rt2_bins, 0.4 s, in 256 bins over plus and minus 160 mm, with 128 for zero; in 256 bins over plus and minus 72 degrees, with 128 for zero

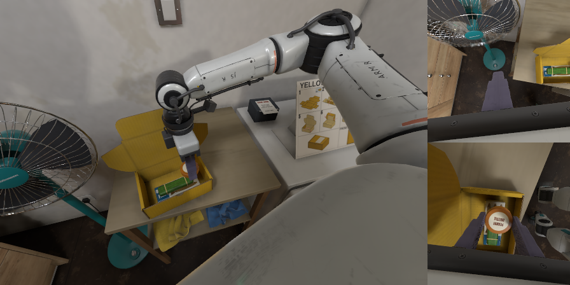R 420 -138 958, -1 -2 -100, -99 16 0, 57. L 442 210 1195, 37 0 -93, 0 -100 0, 0. Base. Head -33 46. Camera 137 -44 1367, 58 -38 -72, -55 -84 0

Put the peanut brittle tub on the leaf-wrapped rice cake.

0 139 162 89 129 128 132 147 128 128 128 128 128 128 254 128 128 128 128 128
